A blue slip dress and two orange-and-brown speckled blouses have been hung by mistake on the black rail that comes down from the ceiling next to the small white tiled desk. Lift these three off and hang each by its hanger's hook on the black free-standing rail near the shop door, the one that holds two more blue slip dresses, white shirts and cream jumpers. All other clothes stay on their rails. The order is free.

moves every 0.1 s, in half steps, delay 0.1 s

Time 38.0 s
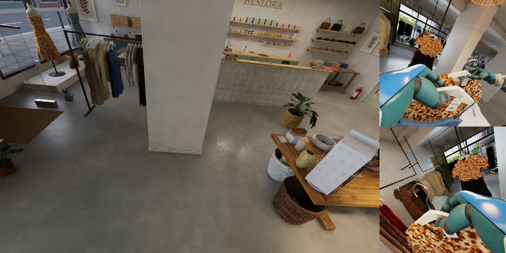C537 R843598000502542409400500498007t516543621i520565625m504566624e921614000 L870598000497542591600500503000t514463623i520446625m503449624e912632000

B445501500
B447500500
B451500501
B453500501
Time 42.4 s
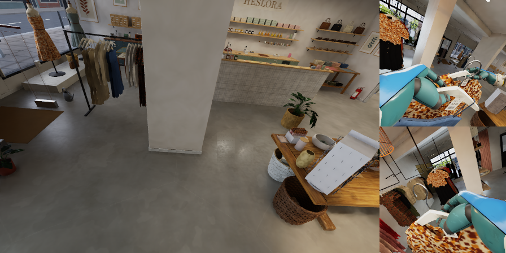C537 R888598053489543410401500513007t516543621i520565625m504566624e983614133 L908598004511542590599500488000t514463623i521446625m502450623e937631000

B515426487
B515425487
B516426487
B516426487
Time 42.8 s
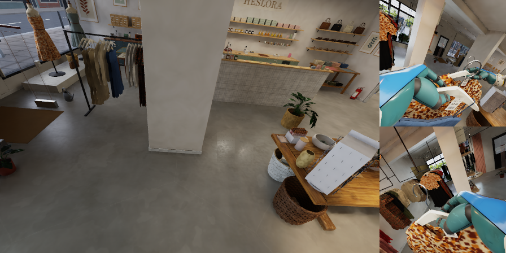C537 R887598086486543411401500516007t516543621i520565625m504566624e985614159 L906598037514542590599499484000t514463623i521446625m502450623e932632000

B516425486
B515425486
B515426487
B516426487
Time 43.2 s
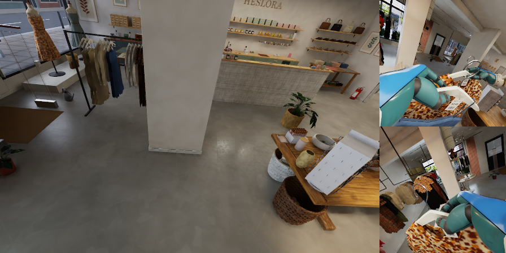C537 R889598130481543411402500521007t516543621i520565625m504566624e990614202 L905598080518542589598499480000t514463623i521446625m502450623e925632000

B516428487
B515428487
B515429488
B514431488
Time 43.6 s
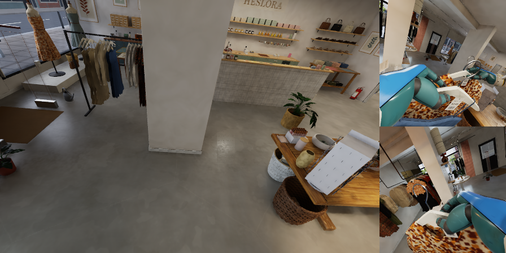C537 R891598167478542412403500524007t516543621i520565625m504566624e995614235 L906598116522542588597499476000t514463623i521446625m502450623e921632003

B514432488
B514434488
B514436488
B513439489
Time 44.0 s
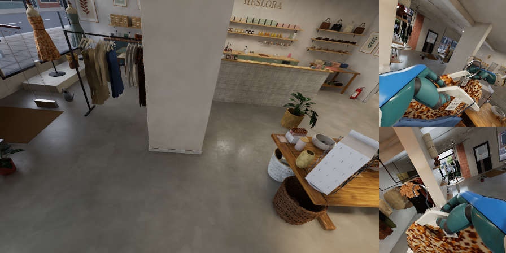C537 R895598198475542413404500527007t516543621i520565625m504566624e999614258 L907598146525542587596500473000t514463623i521446625m502450623e920632028

Lm503511493 B513440490
B512442490
B511445490
Lm499510494 B511447490
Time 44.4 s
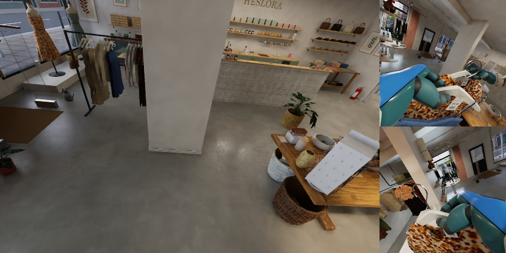C537 R899598228472542414405500530007t516543621i520565625m504566624e999614285 L910598176527542586595499470001t515464623i522446625m507449624e918632058

B511450491
B510453492
B510456492
L503496489501500502500 B509458493
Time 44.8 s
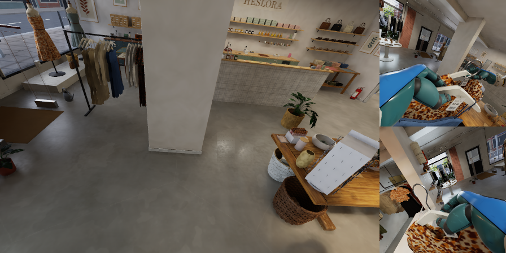C537 R903598253470542414406500533007t516543621i520565625m504566624e999614308 L913598201530542586595499467001t515464623i522447625m508449624e918632083

B508462494
B507466494
B507468494
Rt503523488 B506472495
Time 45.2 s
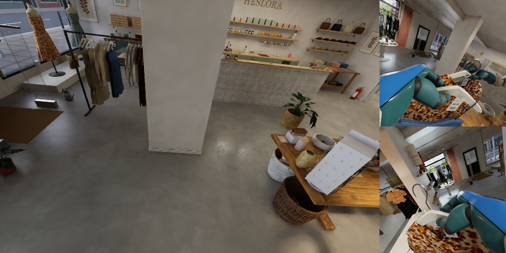C537 R907598272468542415406500535007t516543621i520565625m504566624e999614325 L915598220531542585594500466000t515464623i522447625m508449624e918632103

B505476495
B505479496
B504482497
B503486498
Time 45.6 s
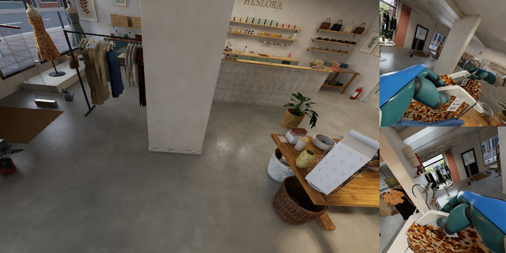C537 R909598284467542415407500536007t516543621i520565625m504566624e999614337 L917598232532542585593500464000t515464623i522447625m508449624e919632115

Lt500473488i498521489m497511494 B502490498
B502494499
hold
hold
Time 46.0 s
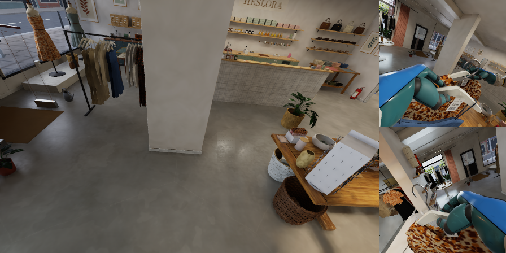C537 R910598289467542416407500536007t516543621i520565625m504566624e999614342 L918598236533542585593500464000t513464623i520447625m502452623e919632121

Lt503472487i499522488m503508494
hold
hold
hold
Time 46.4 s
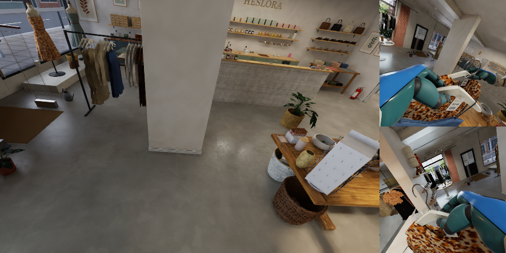C537 R910598287467543416407500536007t516543621i520565625m504566624e999614342 L917598235533542585593500464000t515464623i521447625m506450624e919632121

hold
hold
B503500500
B507500500
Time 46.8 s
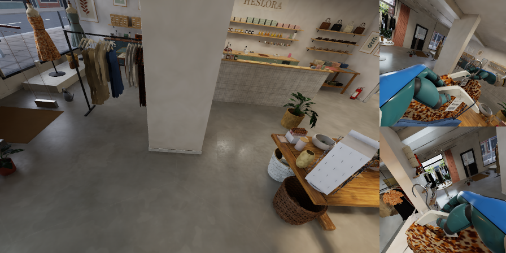C537 R910598288467542416407500537007t516543621i520565625m504566624e999614342 L918598235533542585593500464000t515464623i521447624m506451623e919632121

B510500500
B513501500
B517501500
B521501500
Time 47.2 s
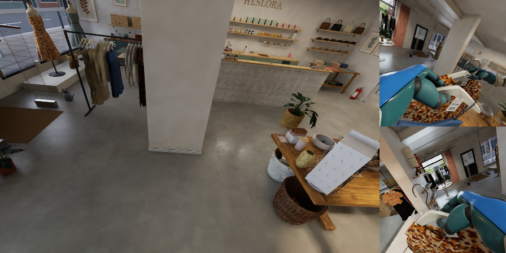C537 R905598289467542416407500537007t516543621i519565625m504566624e999614344 L913598237533542585593500464000t515464623i521447624m506451623e913632123

B525500500
B528500500
B531500500
B534501500
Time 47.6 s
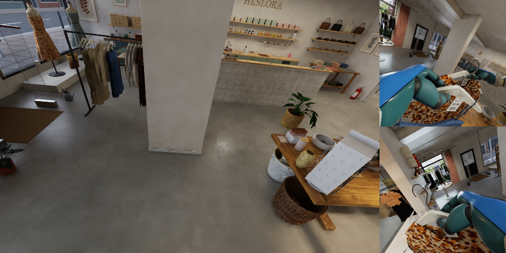C537 R893598293467542416407500537007t516543621i519565625m504566624e999614348 L901598241533542585593500464000t515464623i521447624m506451623e902632127

Rt505523488 B538501499
B541501499
B544501500
B547501500
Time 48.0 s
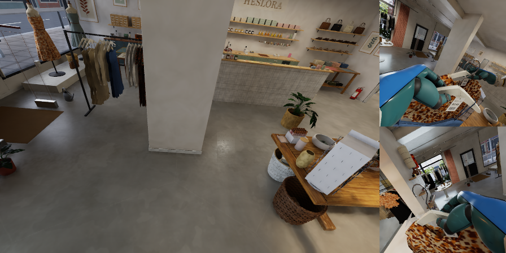C537 R877598300467542416407500537007t516543621i519565625m504566624e988614354 L885598247533542585593500464000t515464623i521447624m506451623e885632133

B550501500
B552501500
B555501500
B557501500
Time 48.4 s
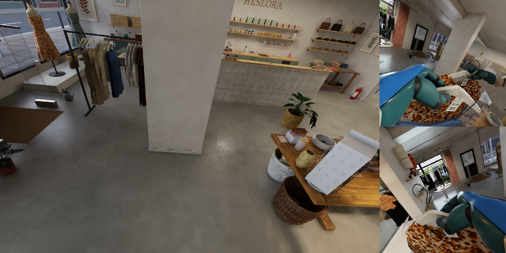C537 R856598307467542416407500537007t516543621i519565625m504566624e967614362 L863598255533542585593500464000t515464623i521447624m506451623e864632141

B560501499
B562501499
B564501500
Lt502472487i498521489m499510494 B566501500
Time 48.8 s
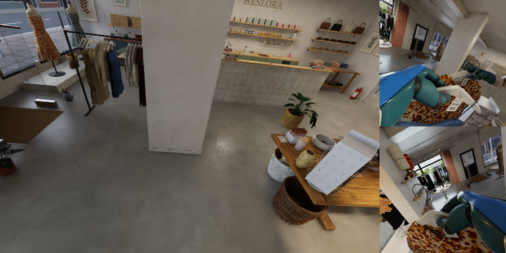C537 R831598317467542416407500537007t516543621i519565625m504566624e942614371 L838598265533542585593500464000t515464623i521447624m506451623e839632151

B567501500
B568501500
B571502499
B572502499
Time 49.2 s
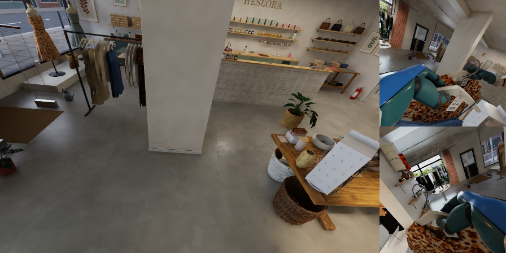C537 R803598328467542416407500537007t516543621i520565625m504566624e914614381 L810598275533542585593500464000t515464623i522447624m506451623e811632161

B574501500
B574501500
B574501499
B575502499
